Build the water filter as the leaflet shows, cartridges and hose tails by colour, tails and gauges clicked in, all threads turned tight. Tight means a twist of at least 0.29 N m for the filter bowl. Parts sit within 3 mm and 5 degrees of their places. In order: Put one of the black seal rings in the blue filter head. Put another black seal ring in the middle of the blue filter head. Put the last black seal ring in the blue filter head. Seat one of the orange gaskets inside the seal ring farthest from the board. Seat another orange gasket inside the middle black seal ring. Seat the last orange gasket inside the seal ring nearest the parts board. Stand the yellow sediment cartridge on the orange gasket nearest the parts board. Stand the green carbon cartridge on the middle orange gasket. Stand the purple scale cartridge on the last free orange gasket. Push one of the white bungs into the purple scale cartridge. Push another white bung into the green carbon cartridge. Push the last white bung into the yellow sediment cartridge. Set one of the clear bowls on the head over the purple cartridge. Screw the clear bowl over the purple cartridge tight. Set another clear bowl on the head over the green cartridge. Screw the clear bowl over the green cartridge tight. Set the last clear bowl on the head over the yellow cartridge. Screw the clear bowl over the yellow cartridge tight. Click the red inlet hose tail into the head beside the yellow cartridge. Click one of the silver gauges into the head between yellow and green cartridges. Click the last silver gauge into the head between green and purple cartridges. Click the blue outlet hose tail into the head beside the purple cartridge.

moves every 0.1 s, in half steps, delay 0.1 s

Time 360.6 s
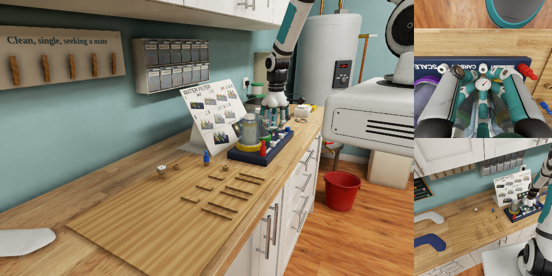C520 R564577490500600500400500494026t500479645i521494646m512517645r488517646l480494645e582432433

R500530498
R502526498
R502520498
R502514498
R502508498
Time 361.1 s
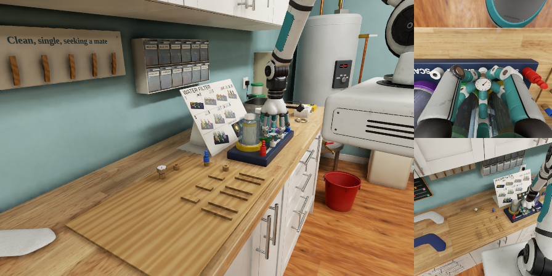C520 R563584490500600500400500494026t500479645i521494646m512517645r488517646l480494645e581436437

Ri458514462
hold
hold
R500506498
R500518498
R500522498
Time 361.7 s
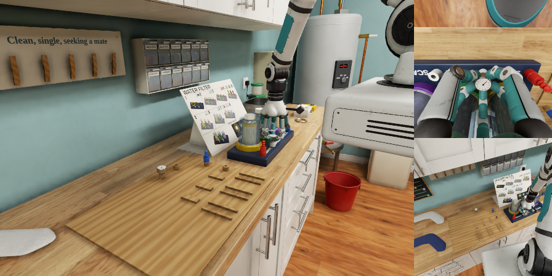C520 R563586490500600500400500494026t500479645i521494646m512517645r488517646l480494645e580438438

R502526498
R502532498
R500534498
R500534498i458513463r526464462l540513464
hold
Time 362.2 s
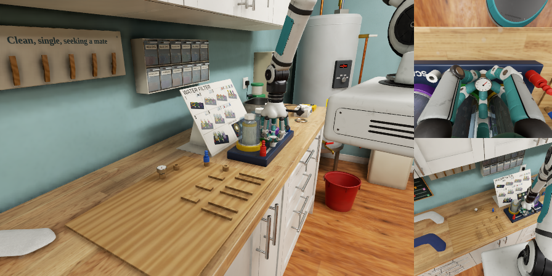C520 R564587490500600500400500494026t500479645i521494645m512517645r488517645l481494644e580439439

hold
R500522498
R500508498
R500502498500500500500
R500496498
R500494498
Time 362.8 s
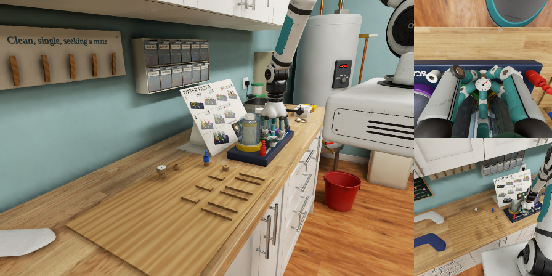C520 R563587490500600500400500494026t500479645i521494645m512517645r488517645l481494645e580438438

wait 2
R500498498t500517490i476508485m485479485r515479484l524508485
R500500498t500500499i499500500m500499500r500499500l501500500
Rt500499500i500500501m500501500r500501500l499500500
R502496498i500500499
R502486498t500501499i500501499m500500499r500500499
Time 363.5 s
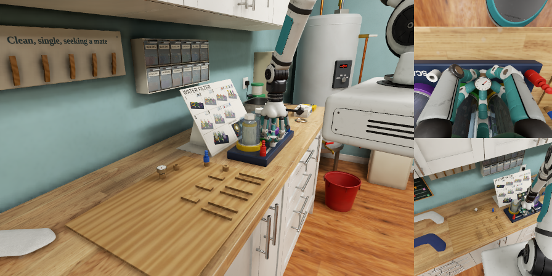C520 R563586490500600500400500494030t500476646i522492646m514518646r487518646l479493646e580438438

R502470498t500500499i500500499m500500499r500500499l500500499
R506440494t500496499i504499499m503503499r498503499l496499499
R513420487t500493501i506498500m505506500r495507500l493498500
R523418473i506498501m504506501r495506501l493498501
R526430459
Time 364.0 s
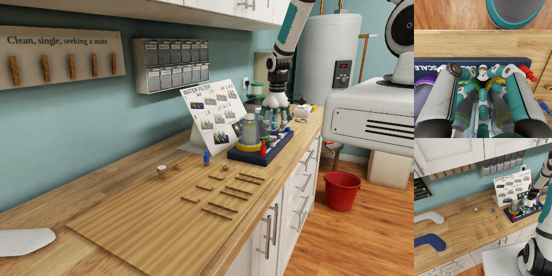C520 R565575489500600500400500494037t500473645i525492645m516521645r485521645l475492645e583430431

R511446451t500498501i502499501m501502501r498502501l497499501
R487460443
R455470437
R429480436i501500500
R413490441
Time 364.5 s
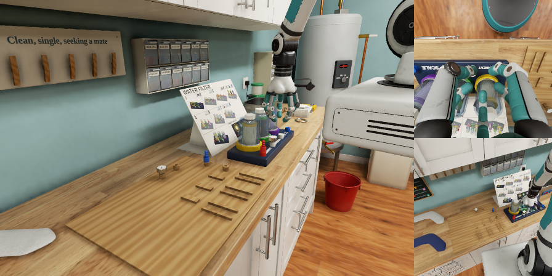C520 R563561476500600501400500494046t500469647i529490647m518525646r482525646l470491646e585418416

R405496447
R402504453
R402510457
R402512461
R402514465
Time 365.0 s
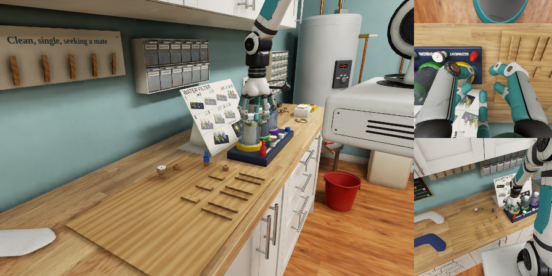C520 R537561462501600500400501494046t500469647i530490647m518525646r482525646l470491646e574418410

R400518467
R400520469
R399520471
R401522471
R401524471
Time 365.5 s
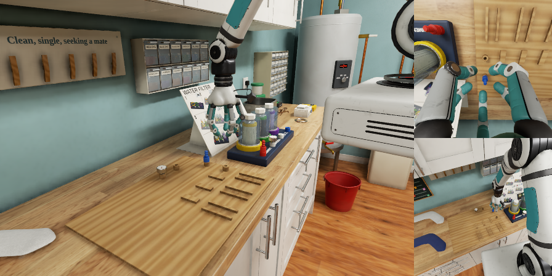C520 R508566453501600500400501494046t500469647i530490647m518525646r482525646l470491646e558425409

R401524473
R401524473
R401524473
R401524475
R405522475
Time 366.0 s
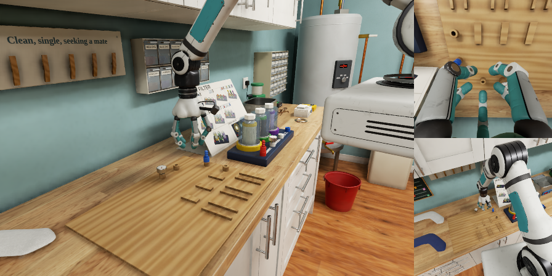C520 R480573445501600500400501494046t500469647i530490647m518525646r482525647l470491646e542438408

R419520478
R437516483
R458510490
R476504493
R490500497
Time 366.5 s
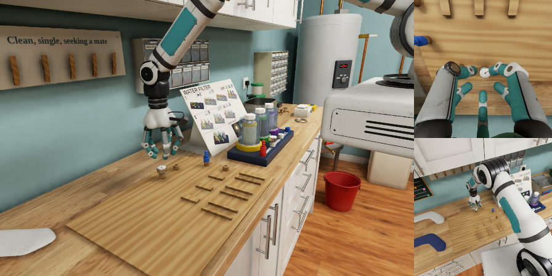C520 R459579440501600500400501494046t500469647i530491647m518525646r482525647l470491646e531451406

hold
hold
hold
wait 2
R506498502
hold
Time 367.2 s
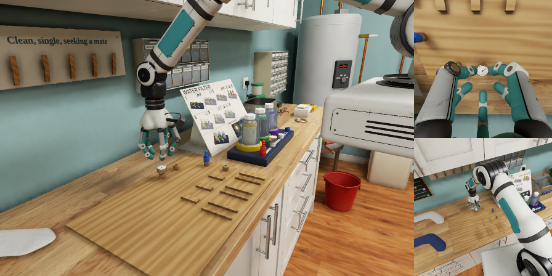C520 R458579439500600500400500494046t500469647i530491647m518525646r482525647l470491646e530452405

hold
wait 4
R502506500t500499500m501501500r500501500
R502518500
R502534500
R502544500
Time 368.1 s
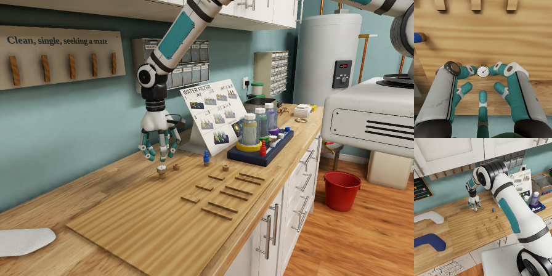C520 R458581440500600500400500494048t500468647i530491647m519526646r482526647l470491646e530454406

R502544500
R502536500
R504524500
R504512500
R504504500
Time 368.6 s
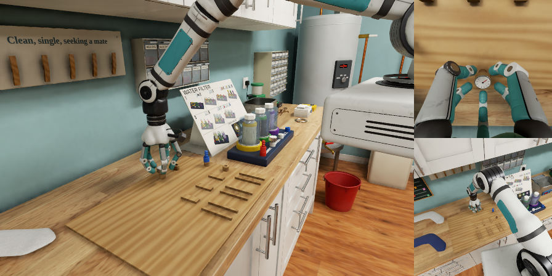C520 R458592440500600500400500494048t500468647i530491647m519526647r482526647l470491646e527461407

R502500500
hold
hold
Rt500502500i498500500m499499500r501498500l501500500
Rt500505500i495501500m497496500r503496500l504501500
Rt500505500
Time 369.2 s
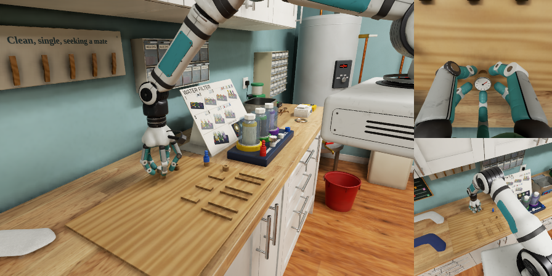C520 R458593440500600500400500494047t500469647i529491647m519526647r482525647l471491646e527462407

Rt500505500i495502500m497496500r503496500l504501500
Rt500505500i495502500m497496500r503496500l504501500
Rt500505500i495502500m497496500r503496500l504501500
Rt500505500i495502500m497496500r503496500l504501500
Rt500501500i495502500m497496500r503495500l504501500
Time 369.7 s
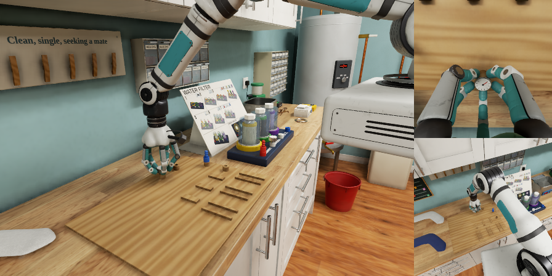C520 R458593440500600500400500494032t500477647i522493647m514520647r486520647l476492646e527462407

Ri499500499m500500499r500499499l502501500
Rt500514493i481506489m489484490r512484489l517506491
Rt500527483i465511474m479471475r522471474l533511476
Rt500535474i456514459m474464461r527463460l542514461
R504494500i457514461m474465463r526463461l542513462
R502484500t500533476l541513463
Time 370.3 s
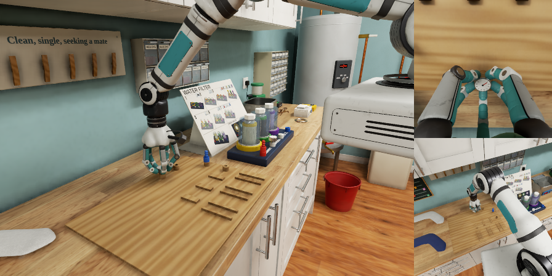C520 R458593440500600500400500494027t500479646i519494646m512517646r487518646l479493646e527462407

R504468500
R512448503
R524432505
R549430513
R573438518
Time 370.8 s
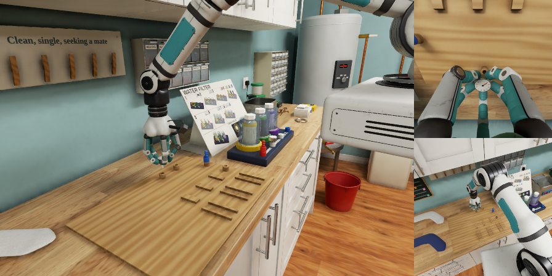C520 R460583440500600500400500494027t500480645i519494646m512517645r487518646l479493645e530453406

R589450523
R597460525
R603466526
R603470526
R603474528
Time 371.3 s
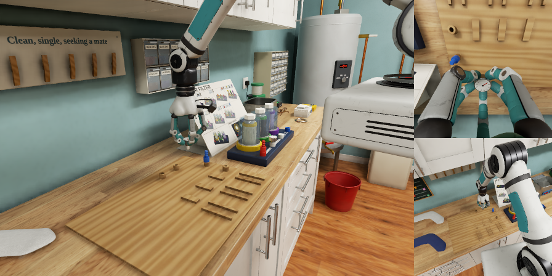C520 R483570446500600500400500494027t500480645i519494646m512517645r487518646l479493645e545435408

R603476528
R605478530
R605480530
R604482532
R602482532
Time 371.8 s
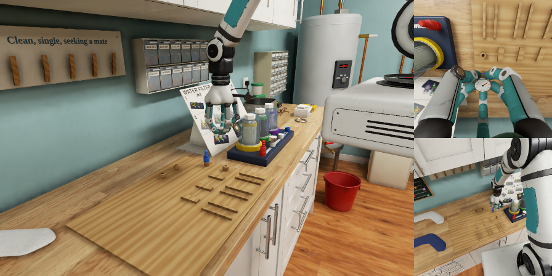C520 R511564454500600500400500494027t500480645i519494646m512517645r487518646l479493645e561424409

R602484534t500532477i459514463l541514463
R604486536
R602490538
R602492540
R600494543
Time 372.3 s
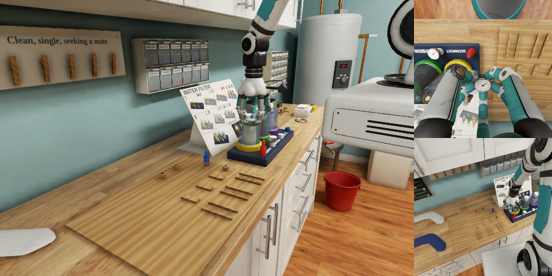C520 R539560464499600500400499494027t500480645i519494646m512517645r487518646l479493645e575418411

R598496547
R595500551
R593504555
R587508563
R580514568
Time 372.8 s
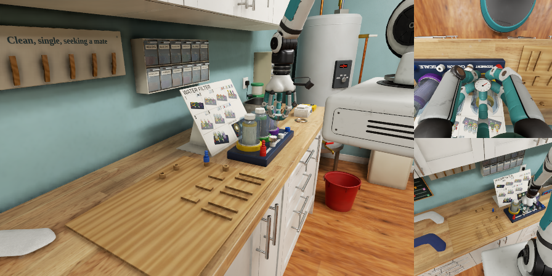C520 R566560477499600500400499494027t500480645i519494646m512517645r487518646l479493645e587418417

R564524578
R547534585
R525542589
R507544587
R494540572
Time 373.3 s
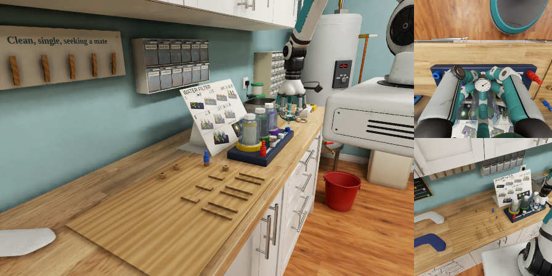C520 R581568499500600499400500494027t500480645i519494646m512517645r487518646l479493645e592429433

R489532555
R488520535
R491512522
hold
R500500500
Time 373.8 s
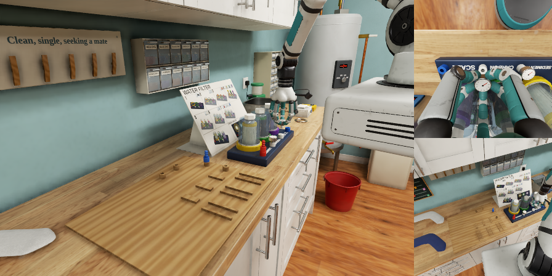C520 R579577514500600500400500494027t500480645i519494646m512517645r487518646l479493645e590441443

hold
hold
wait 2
R498496496m475465464r526462460l541515462
hold
R498498496
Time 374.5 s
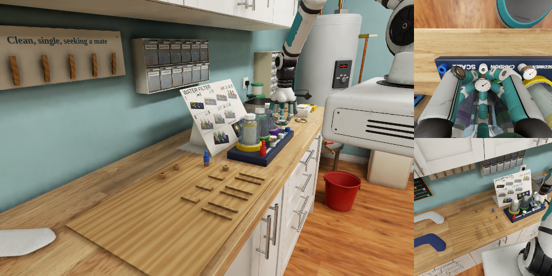C520 R579577514500600500400500494027t500480645i519494646m512517645r487518646l479494645e590441443

hold
hold
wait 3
R502510498
R502524496
R502528496
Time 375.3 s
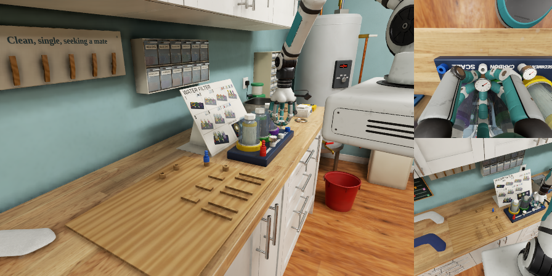C520 R578578514500600500400500494027t500480645i519494646m512517645r487518646l479494645e590442443

R502526498
R502522498
R500516498
hold
hold
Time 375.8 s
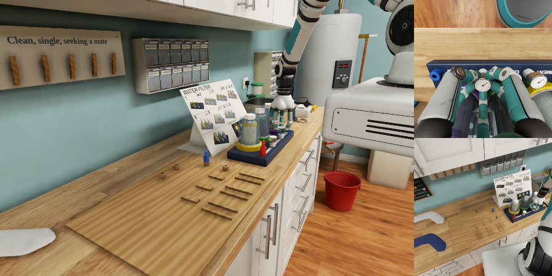C520 R579585514500600500400500494027t500480645i519494646m512517645r487518646l479494645e590446446

hold
R500508496
R500518498
R500522498
R500526496t499531478m474466464r525462460l541513462
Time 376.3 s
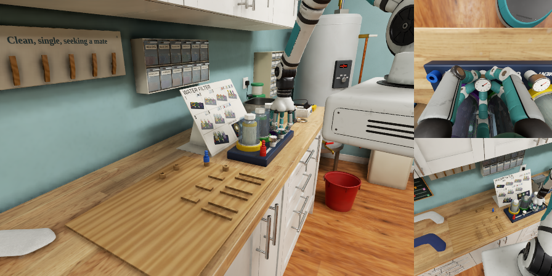C520 R579586514500600500400500494026t500480645i519494646m512517645r488518646l479494645e590447447

R500530496t500532476i458513461m474465463r526463462l541512464
R500534498
hold
hold
R500520498
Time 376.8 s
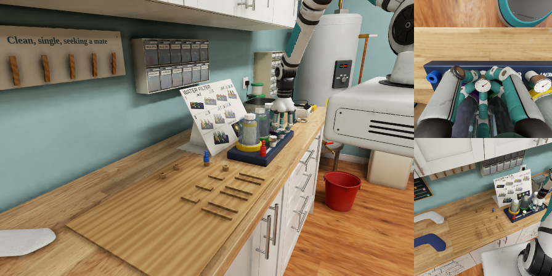C520 R579587514500600501400500494026t500480645i519494645m512517645r488518646l479493645e589448448

R500508498
R500500498
R500494498
hold
R500494498
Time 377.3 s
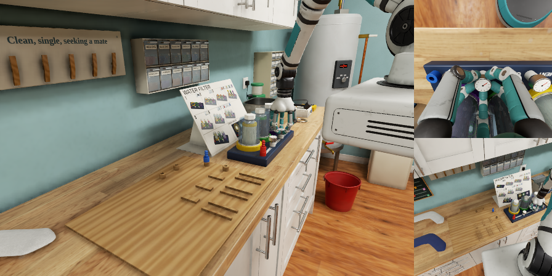C520 R579587514500600500400500494026t500480645i519494645m512517645r488518646l479493645e590447447

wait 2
R500496498t500518490i475508484m485479485r515478484l524508485
R500498498t500499500i499500500m500499500r500499500l501500500
Ri500500499m500501500r500500501l499500500
R500496498i500500499r500501500
R500486498t500501499m500500499r500500499
R502468496t500500499i500500499m500500499r500500499l500500499
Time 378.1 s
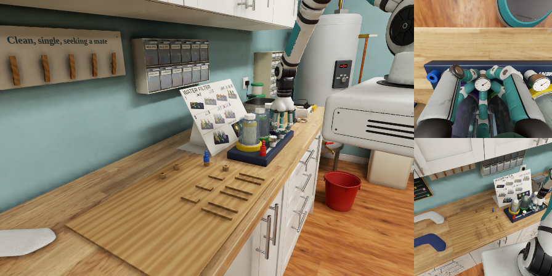C520 R579586514500600500400500494031t500477646i522493646m514519646r486520647l477492646e590447447

R506440492t500496499i504499499m502503499r498503499l497499499
R511420487t500492500i508498500m504506500r496505500l493498500
R519416473t500493501i508498501m504506501l494498501
R526424455
R513436443t500498501r498502500l498499501
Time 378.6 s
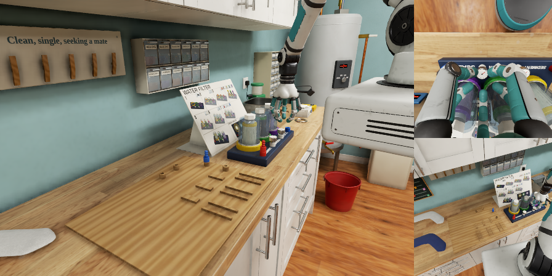C520 R581570511500600501400500494042t500471646i527491646m517523646r483524646l472491645e592436439

R489448435
R460458428
R438464425
R426470426
R422476432
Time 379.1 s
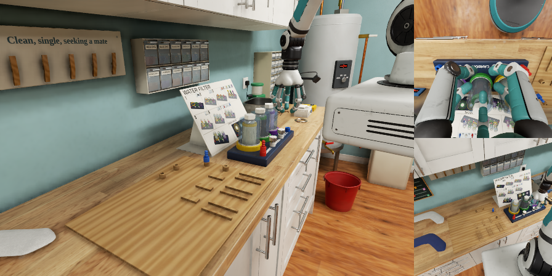C520 R575557493500600501400500494046t500469646i529491646m518525646r482526646l471490646e590421423

R417482435
R413488439
R409498443
R407506449
R406514455
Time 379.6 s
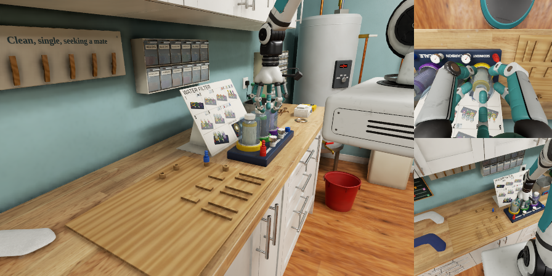C520 R551553476501600501400501494046t500469646i529491646m518525646r482526646l471490646e582417412

R406522459
R406530465
R407538471
R409544477
R409548481
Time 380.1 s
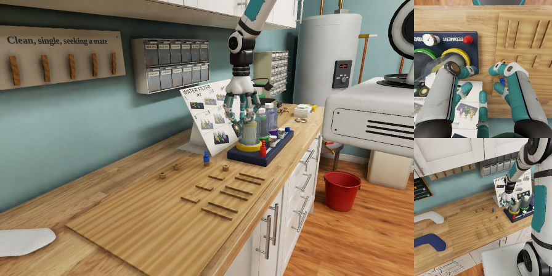C520 R525560466501600500400501494046t500469646i529491646m518525646r482526646l471490646e568422413

R413552483
R419552488
R430546490
R444538493
R464526496
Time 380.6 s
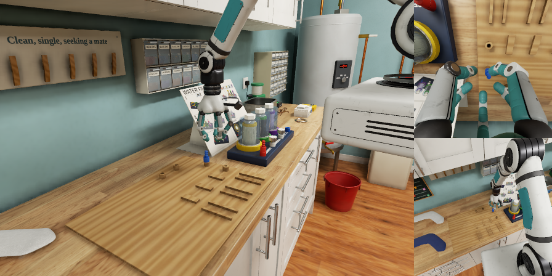C520 R501574462501600500400501494046t500469646i529491646m518525646r482526646l471490646e551435417

R482514497
R494504500
hold
R502498500
hold
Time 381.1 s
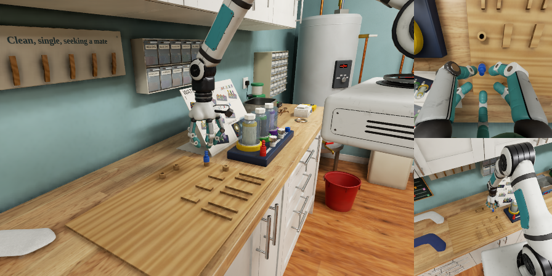C520 R495579461500600500400500494046t500469646i529491646m518525646r482526646l471490646e547440417

hold
hold
R506498502
hold
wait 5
R504508502
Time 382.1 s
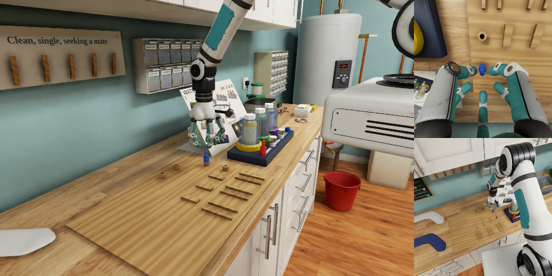C520 R495579461500600500400500494046t500469646i529491646m518525646r482526646l471490646e547440418

R504520502
R504538502
R504550500
R504550500
R504540500
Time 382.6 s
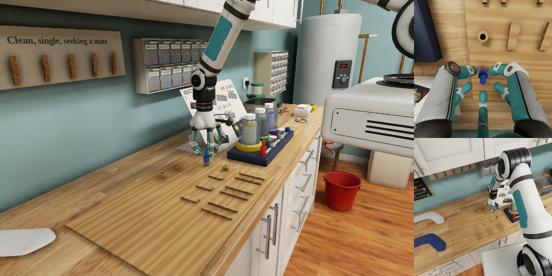C520 R495588462500600500400500494046t500469646i529491646m518525646r482526646l471490646e545445420

R504526500
R504514500
R502506500
R502500500
hold
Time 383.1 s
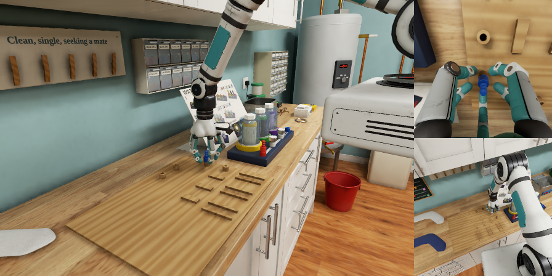C520 R495594462500600500400500494046t500469646i529491646m518525646r482526646l471490646e543450422

hold
Rt500501500i499500500m500499500r500499500l501500500
Rt500505500i496501500m498497500r502497500l504501500
hold
Rt500505500i496501500m498497500r502497500l504502500
Rt500505500i496501500m498497500r502497500l504502500
Rt500505500i496501500m498497500r502497500l504502500
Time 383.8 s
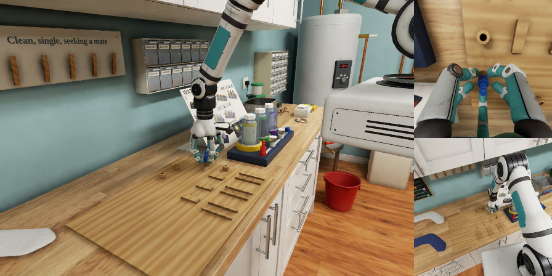C520 R495594462500600500400500494038t500474646i525492646m516522646r483523646l474492646e543450422

Rt500505500i496501500m498497500r502497500l504501500
Rt500505500i496502500m497497500r502497500l505501500
Rt500505500i496502500m497497500r502497500l505501500
Rt500505500i496502500m497497500r502497500l505501500
Rt500505500i496501500m498496500r503497500l505502500
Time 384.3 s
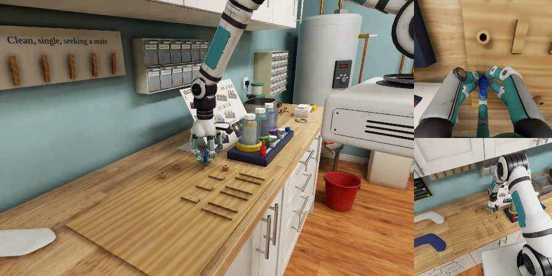C520 R495594462500600500400500494026t500482647i520494646m512518646r486519646l481494647e543450422

Rt500499500i495501500m498496500r503497500l505502500
Rt500499499i495501500m498496500r503496500l505502500
Ri499500500m500500499r502496500l501500500
Ri500500499m500501500r502496500
Ri498501499m499499500r500499500l503501499
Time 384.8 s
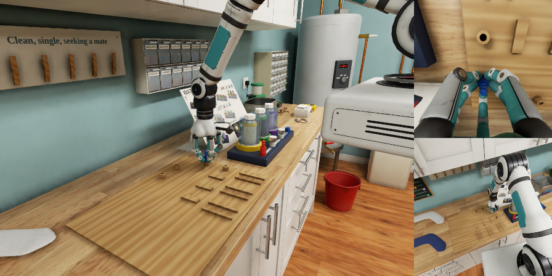C520 R495594462500600500400500494020t500482646i517494647m511515647r490514647l484494648e543450422

Rt500513493i479507488m488484489r511485489l521507487
Rt500523485i467511475m480473476r519474476l533512474
R504496500t500524484i465512472m480472474r520473474l535512471
R502484500m480472474r520473474l535512471
R504470500i465511471m480472473r520472473l535512470
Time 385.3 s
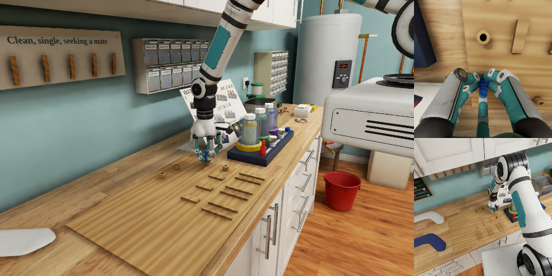C520 R495593462500600500400500494015t500485645i515495646m509513646r491513646l486495646e543449422

R512444499t500523484i464511470m479471472r520472472l536512469
R524424499t500524483i464512469m479470471r520471471l536512468
R546418502i463512468r521471470l537512467
R568422504t500526481i461513465m477468468r522469468l539513464
R584432507t500528479i460513462m476467464r523468465l541513461
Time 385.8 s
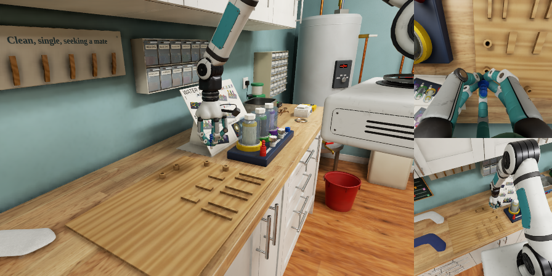C520 R502576462500600500400500494015t500485645i515495646m509513646r491513645l486495646e550437418

R592442509t500530477i457514458m475465461r524466461l543514457
R595450513
R597454515
R599460521t500529477
R601466527
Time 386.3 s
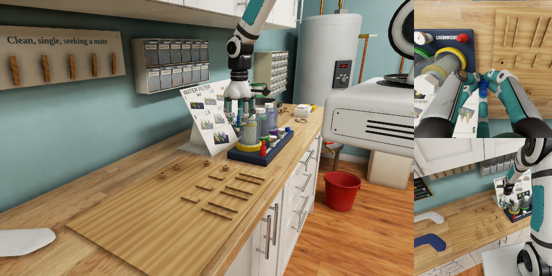C520 R527562465500600500400500494015t500485645i515495646m509513645r491512645l486495646e567422413

R600472533
R600476539
R598482545
R595486549
R593490553
